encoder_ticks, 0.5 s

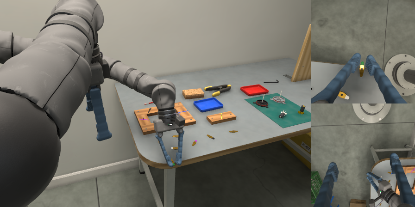R joints 103 38 -84 121 -114 119 -146, 399 -115 284, 0 0 -100, -19 98 0, 124. L joints 72 11 -88 58 -102 69 -67, 630 -68 19, 1 -49 -87, -100 -2 0, 13. Camera 436 -597 607, 20 83 -52, 97 -25 -2
3216,2478,1094,3427,747,3400,386,124,2866,2168,1051,2709,886,2832,1288,13

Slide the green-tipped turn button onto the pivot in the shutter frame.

3216,2478,1093,3427,747,3401,386,124,2853,2169,1057,2703,891,2819,1278,0
